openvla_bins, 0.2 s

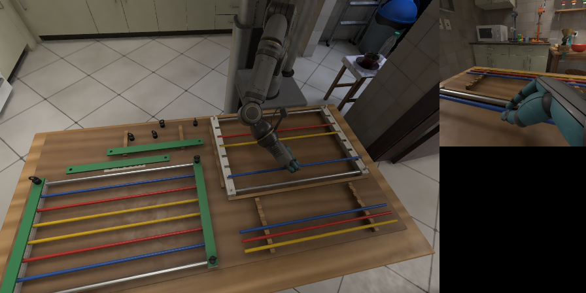R 237 58 673, 69 41 59, 11 75 -65, 0, tips 13 32 105, 13 49 105, 6 35 60. Base. Camera 612, 6 -57 -82

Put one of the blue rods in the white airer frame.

127 131 131 128 128 128 0 128 128 128 128 128 128 128 128 128 128 128 128
